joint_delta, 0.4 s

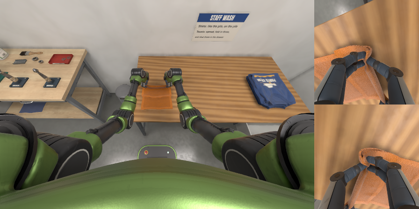R joints -10 28 68 12 -56 161, 697 -98 879, 2 0 -100, -90 -43 -1, 0, tips 0 -8 142, 12 7 144, -12 8 145. L joints -9 28 68 13 -57 160, 696 105 879, 1 0 -100, 90 -43 1, 0, tips 0 7 142, 12 -8 145, -12 -10 145. Torso joints 678. Base. Head 0 63. Camera 99 0 1663, 45 0 -89, 0 -100 0

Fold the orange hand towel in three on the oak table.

R498461594497461502500t500517491i500487494m500485493 L497458598496460505500t500484491i500514494m500515493 B500500500
